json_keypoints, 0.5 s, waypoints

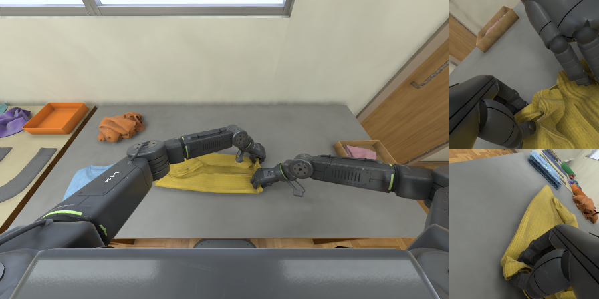R 359 -142 794, 1 8 -100, 8 99 8, 2, tips 14 34 103, 18 50 105, 3 49 104, -11 45 103, -23 46 92. L 478 -145 795, 0 -3 -100, -6 100 -3, 2, tips 14 -36 102, 18 -50 105, 4 -50 105, -11 -45 102, -23 -47 92. Base. Head 0 54. Camera 125 -2 1385, 58 0 -81, 0 -100 0
{"right": {"points": [357.9, -151.1, 913.9, 357.6, -153.1, 793.4, 359.4, -130.9, 795.1], "thumb": [13.6, 34.3, 102.6], "index": [17.6, 49.9, 105.3], "middle": [3.0, 48.6, 104.5], "ring": [-10.8, 45.0, 102.5], "little": [-23.4, 45.9, 91.9]}, "left": {"points": [478.2, -141.1, 914.6, 477.4, -133.9, 794.3, 478.6, -155.8, 795.0], "thumb": [14.2, -35.7, 102.2], "index": [18.2, -50.2, 105.4], "middle": [3.5, -50.3, 104.8], "ring": [-10.5, -44.9, 102.2], "little": [-23.0, -46.6, 91.7]}, "base": [0.0, 0.0, 0.000], "head": [0.000, 0.951]}

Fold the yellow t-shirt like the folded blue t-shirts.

{"right": {"points": [358.4, -147.3, 931.0, 357.9, -150.2, 810.6, 359.7, -130.3, 811.8], "thumb": [14.6, 47.3, 97.7], "index": [17.0, 40.4, 102.0], "middle": [3.9, 44.7, 103.5], "ring": [-10.7, 44.4, 102.3], "little": [-23.4, 45.8, 91.9]}, "left": {"points": [479.5, -139.5, 932.1, 478.5, -131.9, 812.0, 479.6, -151.9, 812.4], "thumb": [14.2, -46.7, 98.2], "index": [17.4, -40.5, 102.1], "middle": [3.8, -45.6, 102.8], "ring": [-10.5, -45.4, 102.2], "little": [-22.9, -47.0, 91.8]}, "base": [-0.1, 0.0, 0.000]}
